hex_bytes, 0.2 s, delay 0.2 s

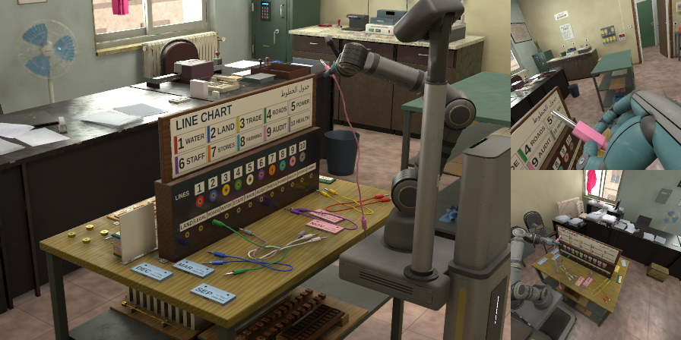R 211 388 1990, -60 50 62, 72 0 70, 2, tips 15 28 90, 15 48 91, 5 37 53. Base. Camera 942, 0 32 95, 100 1 0

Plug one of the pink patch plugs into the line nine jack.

800800800800800800FFF800800800800800800800800800800800800
